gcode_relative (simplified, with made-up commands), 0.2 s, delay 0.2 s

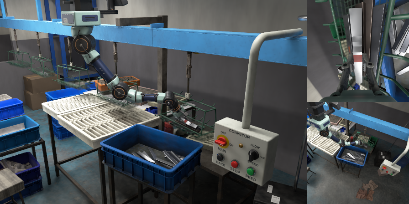R 493 -381 226, 60 -7 -80, -79 11 -60, 22. Base. Camera -775 -1490 942, 63 71 -33, 75 -66 0

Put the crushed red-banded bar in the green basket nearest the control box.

G91 G1 X0.0 Y0.0 Z0.0 A0.0 B0.0 C0.0 S36.3
